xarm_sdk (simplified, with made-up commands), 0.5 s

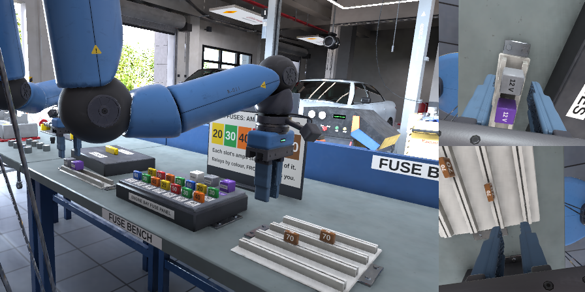R 407 -316 979, 0 0 -100, -100 -3 0, 24. L 362 474 925, 0 0 -100, 100 3 0, 44. Base. Camera -115 -655 1176, 73 66 -18, 68 -73 5
right.set_servo_cartesian([407.0, -315.8, 979.3, -179.9, -0.1, -88.1])
right.set_gripper_position(215)
left.set_servo_cartesian([362.1, 474.1, 924.8, 179.9, 0.0, 91.7])
left.set_gripper_position(394)
base.move(0.0, 0.0, 0.0)

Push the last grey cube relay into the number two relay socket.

right.set_servo_cartesian([407.1, -315.6, 979.3, -179.9, -0.1, -88.1])
left.set_servo_cartesian([362.9, 473.8, 904.1, 179.9, 0.0, 91.7])
left.set_gripper_position(33)
base.move(-0.1, 0.0, 0.0)
